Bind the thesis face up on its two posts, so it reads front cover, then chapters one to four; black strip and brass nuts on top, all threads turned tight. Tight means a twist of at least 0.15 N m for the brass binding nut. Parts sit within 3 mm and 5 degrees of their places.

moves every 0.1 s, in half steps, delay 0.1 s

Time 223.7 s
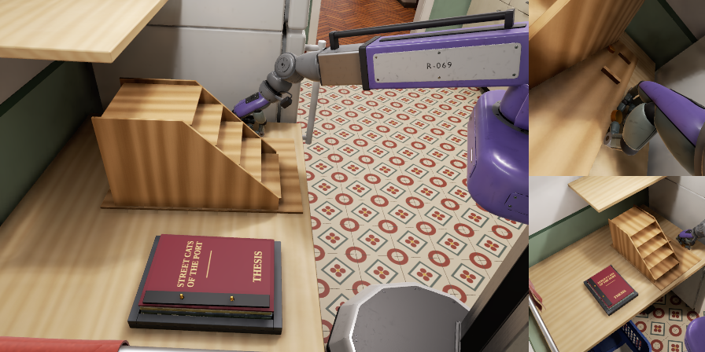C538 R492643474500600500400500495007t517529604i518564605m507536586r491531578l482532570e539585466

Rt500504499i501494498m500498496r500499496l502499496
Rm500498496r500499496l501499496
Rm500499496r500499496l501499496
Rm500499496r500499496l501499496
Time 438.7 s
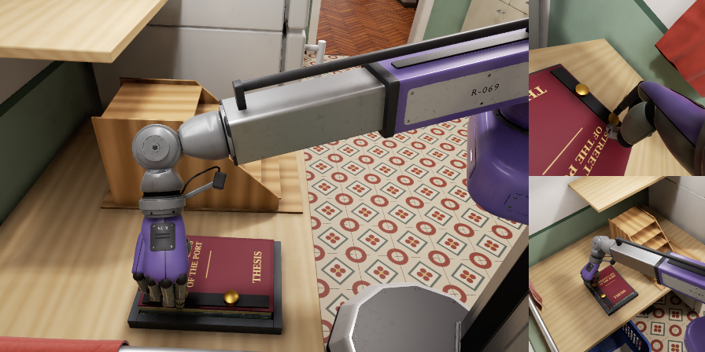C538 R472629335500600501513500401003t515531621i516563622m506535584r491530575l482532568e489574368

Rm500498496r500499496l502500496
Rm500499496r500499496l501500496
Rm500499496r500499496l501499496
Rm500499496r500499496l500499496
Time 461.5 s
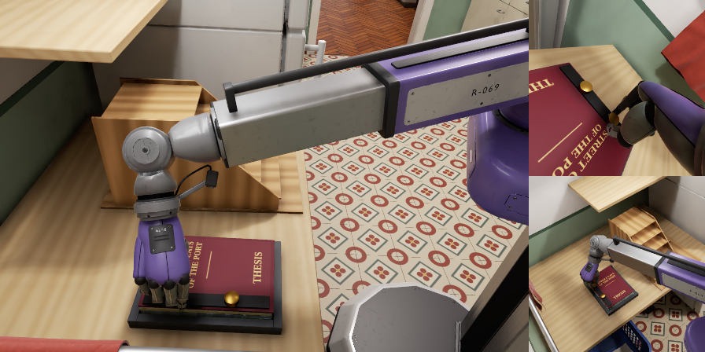C538 R472629335500600500525500403001t515532621i516563622m507533579r492530571l484530562e485574367

R502494500500514500500m500499496r500499496
R502494500500528500500m500499496r500499496l500500498
R502494502500544502500
R502494502500556502500m500500497r500500496l500501498
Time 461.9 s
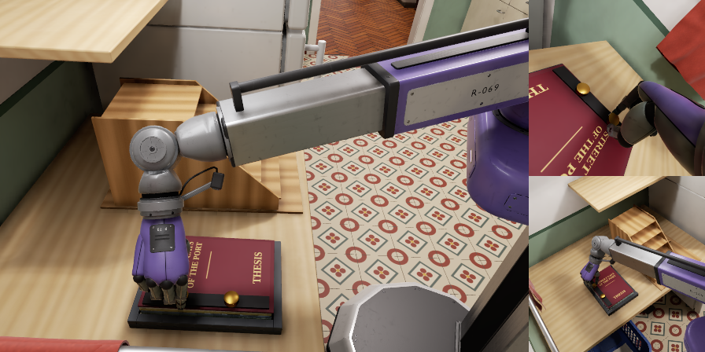C538 R472629335501600500513500401001t513531621i517562622m507532574r492529567l483530558e488574368

R502494502500556502500
R502494500500548500500t510535482m500501498r500500497
R500494500500534500500t513535482m500501498r500500497
R500494502502522502500
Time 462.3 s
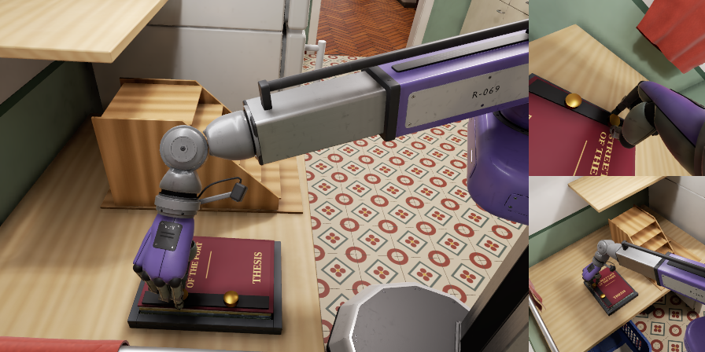C538 R472629335501600499477500403000t507532621i518561622m507532571r492529565l483531556e498574370

R500496502502512502500t516535481
hold
hold
hold
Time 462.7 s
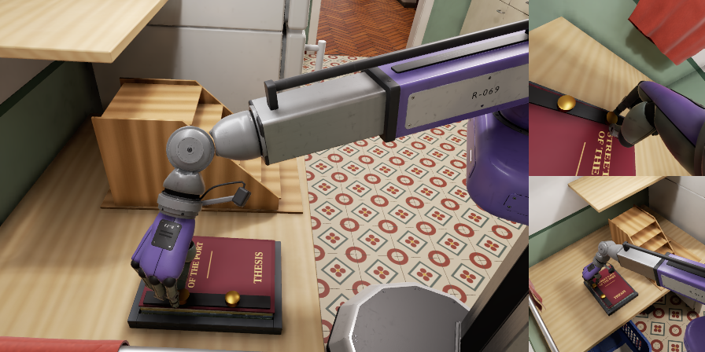C538 R471629335500600500470500405000t512534621i517561622m507533570r492529564l483531556e500574369

Rt510525489i504475491r500500499
Rt504509497i501491498r500500499
Rt500500499i501500500r499500500
Rt500500499i501500500r499500500
Rt501501499i501501500r500500499
Rt501501500r500500499
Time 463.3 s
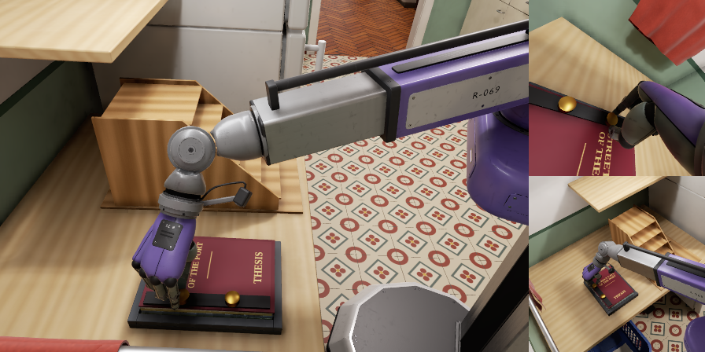C538 R471629335500600500470500405003t510530621i517563622m507533570r492528564l483531556e500574369

Rt502499500i500502500
Rt503495500i499507500m500500505r500500503l500500502
Rt505493500i498510500m500501510l500500508
Rt505494501i499508500m500502511r499501509l500500510
Rt502498501i499503500m500501505r499501506l500499508
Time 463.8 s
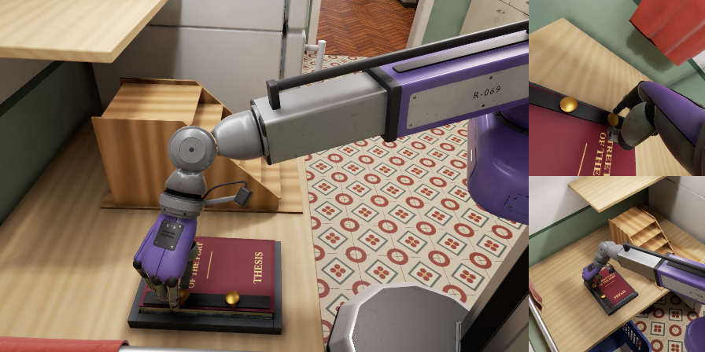C538 R472629335500600500470500405010t513526621i516570623m507533575r492528566l483531559e501574369

Ri500499500m500501503l500501506
Rt500502500i500498500m500501503r500501503l500502505
Ri500498500r500501503
Rm499501503r500501503
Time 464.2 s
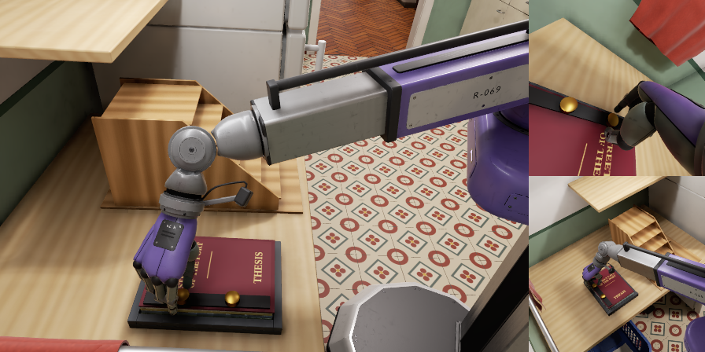C538 R472629335500600500470500405014t515524622i515572623m507535582r492530575l482532568e501574369

Rm499501503r500501502
Rm500501503l500500501
Rl500500501
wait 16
R502484502
R506470502500496500500
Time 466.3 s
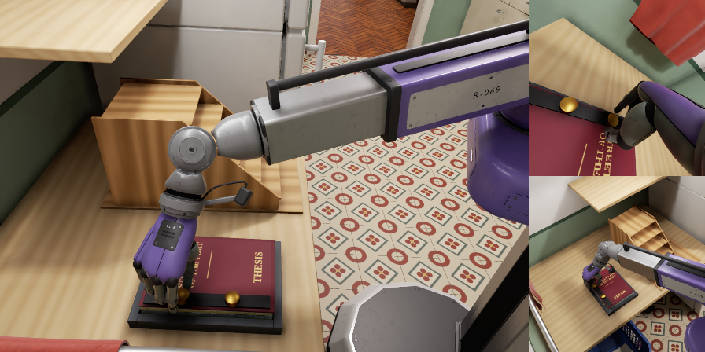C538 R472629335500600500470500405014t515525622i515571623m507536586r492531578l481532570e501574369

R528468502500478500500
R552476500500458500500
R574488500500440500500
R584496500498432500500
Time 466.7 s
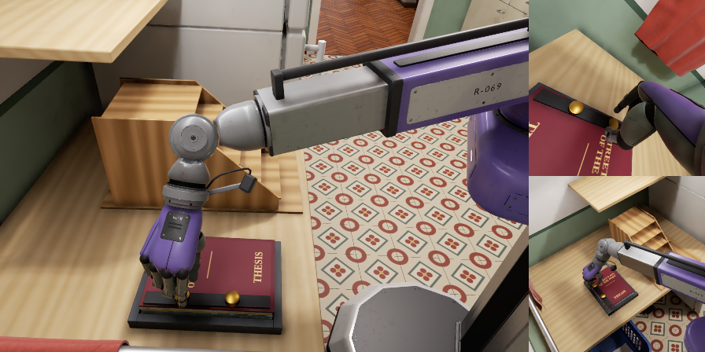C538 R477624335500600501484501401014t515525622i515571623m507536586r492531578l481532570e502569369

R574508502498440498500
R554516502500456498500
R530526502500476498500
R512528502
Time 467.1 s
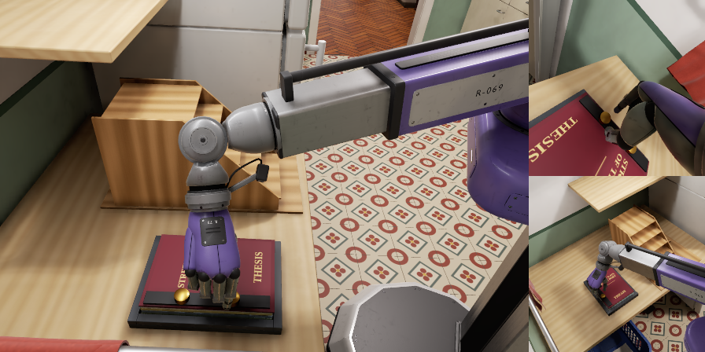C538 R490625335499600500523500403014t515525622i515571623m507536586r492531578l481532570e505570368

R502518502
hold
hold
hold
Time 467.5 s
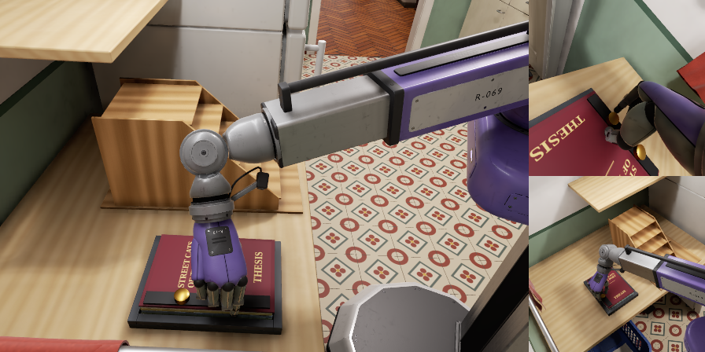C538 R492629335500600500527500404014t515525622i515571623m507536586r492531578l481532570e505574368

hold
R502498500
R504498498t500501500
Rt500505500i500497500
hold
Rt500504500i500497500
Rt500499500i500497500
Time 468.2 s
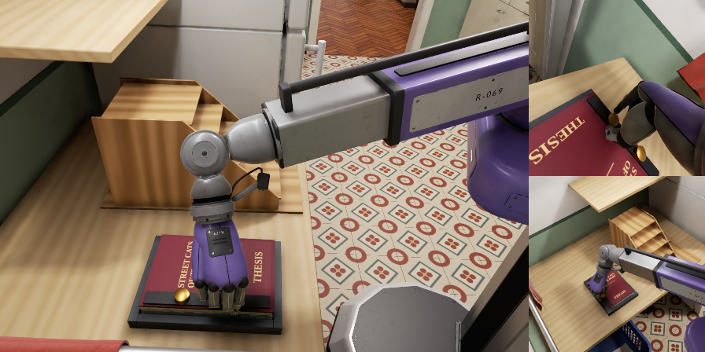C538 R492629335500600500527500404010t515528622i515569623m507536586r492531578l481532570e505574367

Ri500496500
Ri500496500
Ri501496499
Ri501495499
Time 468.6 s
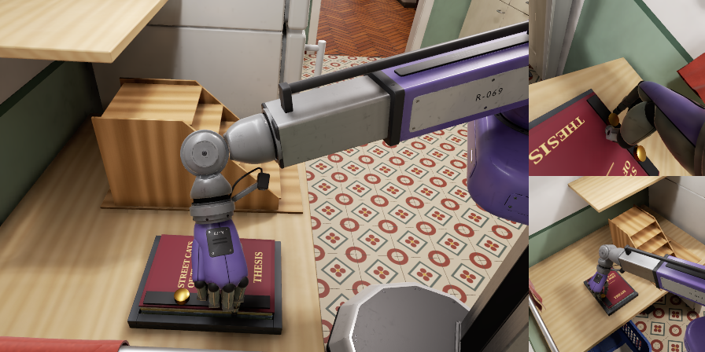C538 R492629335500600500527500404008t515527622i515565623m507536586r492531578l481532570e505574367

Rt500501500i500499500
Rt501515496i501486497m500500498r500499498l501500499
Rt503528488i504472490m500498496r500499496l502499496
Rt504536482i507463483m500498496
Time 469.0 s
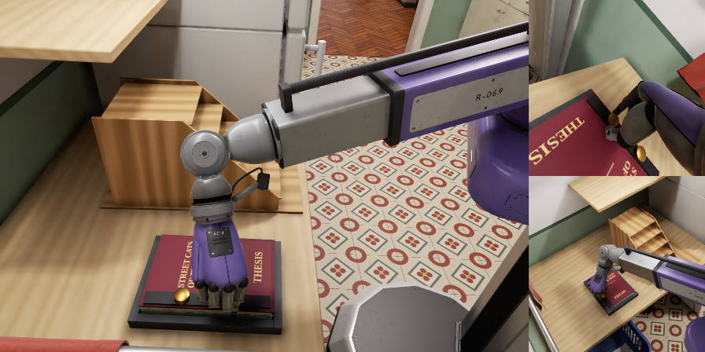C538 R492629335500600500527500404006t515528622i516563622m507536586r492531578l482532570e505574367

Rm500498496r500499496l502499496
Rt504536482i506462482m500498496r500499496l501499496
Rm500499496r500499496
Ri507463482m500499496r500499496l501499496
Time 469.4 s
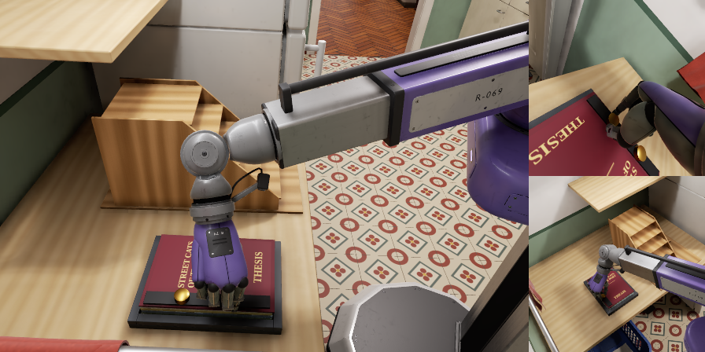C538 R492629335500600500527500404002t515530621i516561622m507533581r492530573l483531564e505574368

R502498502500510500500m500499496r500499496l501500496
R502498502500524500500m500499496r500499496
R502498502500538500500m500499496r500499496l500500498
R502498502500544500500m500500496r500499496l500500498
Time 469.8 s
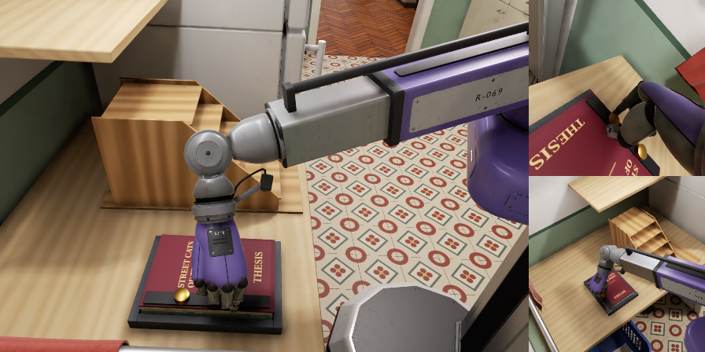C538 R492629335500600500519500402001t514530621i516561622m507532576r492529569l484530560e507574368

R502498502500542500500
R502496502498536502500t510536481m500500497r500500497l500501499
R502496502498522502500
Rt513536481m500500498
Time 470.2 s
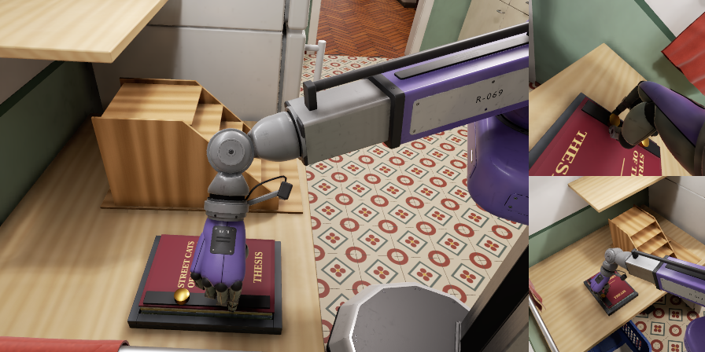C538 R492629335500600500491500400000t509531621i517561622m507532572r492528566l483530557e515574370

hold
R502496502500500500500t515536481r500501498
hold
hold
R502496502500510500500
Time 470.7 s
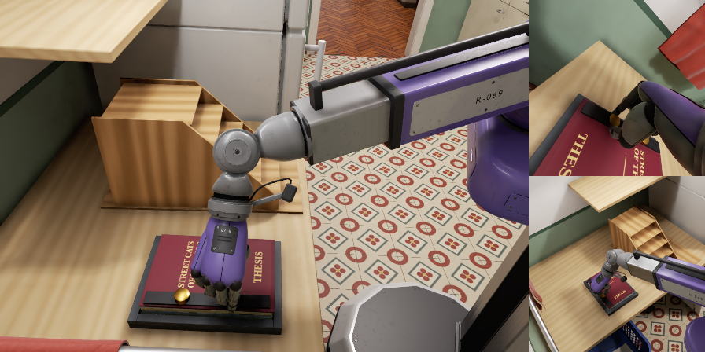C538 R492629335500600500488500401000t509531621i517560622m507532570r492529564l483531557e516574370

R504496502500522500500t516536481i507464483
R504496500500532500500
R504496500500536500500t517537480i507465483
R504496500500538500500
